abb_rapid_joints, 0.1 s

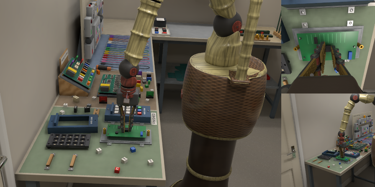R joints -36 29 39 93 0 18 120, 442 298 53, 0 0 -100, -99 -11 0, 15. Torso joints 383. Base. Camera 284 1449 797, 8 -89 -44, -99 -11 5
MoveAbsJ [-35.9,29.1,39.3,93.4,-0.5,17.7,119.9], vmax, fine, tool0;
g_MoveTo 15.3;
Set_torso [383.1];
Set_base [0.0,0.0,0.0];

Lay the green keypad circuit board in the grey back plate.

MoveAbsJ [-35.9,30.4,39.7,92.6,-0.4,16.8,119.6], vmax, fine, tool0;
g_MoveTo 6.6;
